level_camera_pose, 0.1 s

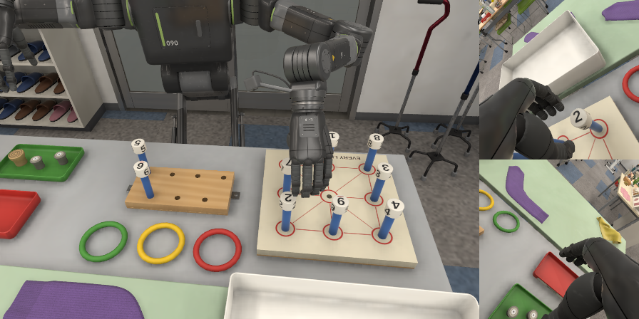R -515 358 704, 0 100 0, 1 0 -100, 96, tips 15 -12 123, 21 106 124, 4 106 125, -13 107 122, -28 104 102. L 96 487 465, 0 100 0, 3 0 100, 45, tips 14 -17 124, 21 -77 126, 4 -78 125, -12 -78 122, -27 -80 109. Camera 661, -3 68 73, 100 4 0
R371590426500600500501500400096t500500500i500500500m500500500r500500500l500500500 L524622366500600500503500600045t500500500i500500500m500500500r500500500l500500500

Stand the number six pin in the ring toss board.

L510622370500600500502500600045
